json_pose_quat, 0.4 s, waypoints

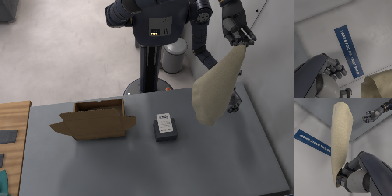R 579 147 725, 99 14 0, -4 26 -97, 0, tips 19 44 125, 22 55 127, 7 43 124, -13 47 122, -27 49 109. L 538 297 239, 48 -80 35, -86 -52 0, 31, tips 15 -24 124, 21 -70 126, 4 -70 125, -12 -71 121, -27 -72 110. Base. Camera 986 -214 1196, -49 9 -87, 14 99 3
{"right": {"position": [0.579, 0.147, 0.725], "rotation": [0.589, -0.468, 0.532, -0.389], "gripper": 0.000, "thumb": [0.019, 0.044, 0.125], "index": [0.022, 0.055, 0.127], "middle": [0.007, 0.043, 0.124], "ring": [-0.013, 0.047, 0.122], "little": [-0.027, 0.049, 0.109]}, "left": {"position": [0.538, 0.297, 0.239], "rotation": [0.404, 0.495, -0.279, 0.717], "gripper": 0.031, "thumb": [0.015, -0.024, 0.124], "index": [0.021, -0.070, 0.126], "middle": [0.004, -0.070, 0.125], "ring": [-0.012, -0.071, 0.121], "little": [-0.027, -0.072, 0.110]}, "base": [0.000, 0.000, 0.000]}

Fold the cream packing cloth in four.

{"right": {"position": [0.579, 0.147, 0.724], "thumb": [0.020, 0.077, 0.107], "index": [0.019, 0.033, 0.117], "middle": [0.005, 0.038, 0.120], "little": [-0.028, 0.049, 0.109]}, "left": {"position": [0.558, 0.274, 0.234], "rotation": [0.460, 0.459, -0.296, 0.700], "middle": [0.004, -0.070, 0.126]}}
